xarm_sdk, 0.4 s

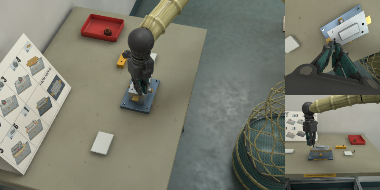R 862 146 124, 1 -1 -100, -91 -41 0, 8. Camera 931 1039 1132, -6 -65 -76, -100 8 0
arm.set_servo_cartesian([862.4, 145.9, 124.0, -179.8, -0.5, -65.6])
arm.set_gripper_position(60)

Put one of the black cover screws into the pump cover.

arm.set_servo_cartesian([866.0, 141.4, 119.6, -180.0, 0.1, -65.6])
arm.set_gripper_position(0)
